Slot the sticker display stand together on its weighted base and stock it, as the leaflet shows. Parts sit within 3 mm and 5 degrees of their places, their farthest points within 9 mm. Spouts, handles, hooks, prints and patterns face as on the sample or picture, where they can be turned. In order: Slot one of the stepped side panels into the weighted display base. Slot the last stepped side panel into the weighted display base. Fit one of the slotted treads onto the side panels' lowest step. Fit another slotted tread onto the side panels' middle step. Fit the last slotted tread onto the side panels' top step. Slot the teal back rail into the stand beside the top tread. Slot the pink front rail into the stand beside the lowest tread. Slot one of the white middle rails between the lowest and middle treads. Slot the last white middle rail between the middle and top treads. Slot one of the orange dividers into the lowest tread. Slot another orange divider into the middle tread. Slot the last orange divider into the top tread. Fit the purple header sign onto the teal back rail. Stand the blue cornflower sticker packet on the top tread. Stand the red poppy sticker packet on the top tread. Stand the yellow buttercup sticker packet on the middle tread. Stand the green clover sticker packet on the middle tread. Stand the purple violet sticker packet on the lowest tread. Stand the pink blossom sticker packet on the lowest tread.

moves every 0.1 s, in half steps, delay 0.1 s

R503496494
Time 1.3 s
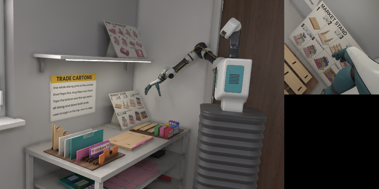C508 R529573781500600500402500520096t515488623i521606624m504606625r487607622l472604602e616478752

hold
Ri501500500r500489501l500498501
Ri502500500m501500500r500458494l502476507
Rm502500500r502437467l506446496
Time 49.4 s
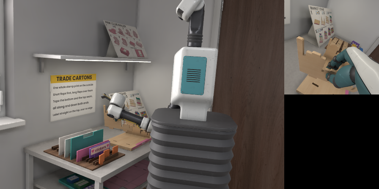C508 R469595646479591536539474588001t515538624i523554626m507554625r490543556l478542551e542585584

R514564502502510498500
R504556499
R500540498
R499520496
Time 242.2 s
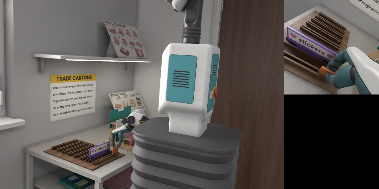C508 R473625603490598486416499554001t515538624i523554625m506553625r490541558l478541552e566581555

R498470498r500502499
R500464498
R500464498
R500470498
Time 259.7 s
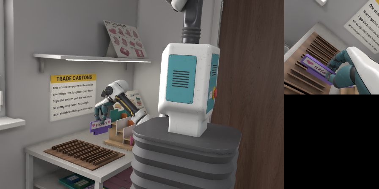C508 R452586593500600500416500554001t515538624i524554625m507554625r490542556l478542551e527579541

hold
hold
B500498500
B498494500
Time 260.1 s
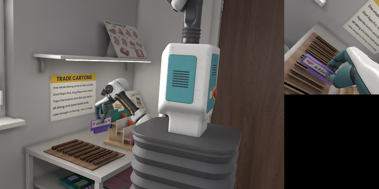C508 R452585593500600500416500554001t515538624i524554625m507554625r490542556l478542551e526579542

B496488500
B494481500
B493474500
B492468500
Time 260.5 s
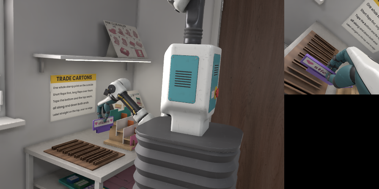C508 R456585597501600500416500554001t515538624i524554625m507554625r490542556l478542551e530579545

B490463500
B489460500
B488457500
B487455500
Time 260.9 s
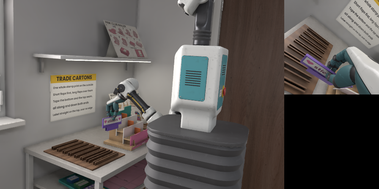C508 R467585610500600500416500554001t515538624i524554625m507554625r490542556l478542551e540579558

B487454499
B487455499
B488455500
B488457500
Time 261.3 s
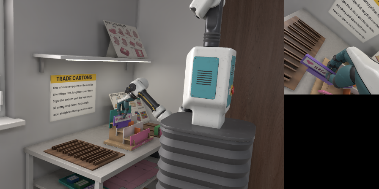C508 R481585626500600500416500555001t515538624i524554625m507554625r490542556l478542551e553579573

B489460500
B490464500
B492470500
B493475500
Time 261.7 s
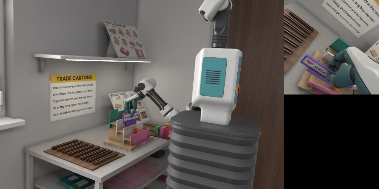C508 R492585639500600500416500554001t515538624i524554625m507554625r490542556l478542551e564579586

B494481500
B496487500
hold
hold
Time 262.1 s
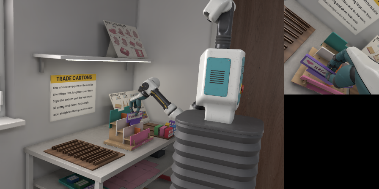C508 R497585645500600500416500554001t515538624i524554625m507554625r490542556l478542551e570579592

hold
hold
hold
Ri498494498m499491496r500501500
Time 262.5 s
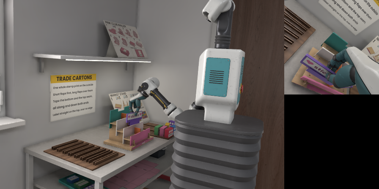C508 R496585644500600500416500554001t515538624i524554625m507554625r490542556l478542551e570579593

hold
hold
hold
R495486505502500502500
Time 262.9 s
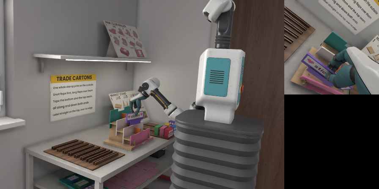C508 R496585645500600500416500555001t516538624i524555625m507553625r490543556l478542551e570579593

R488474520503498505500
R478458541507498507500
R469444557508496510500
R464436565510496512500
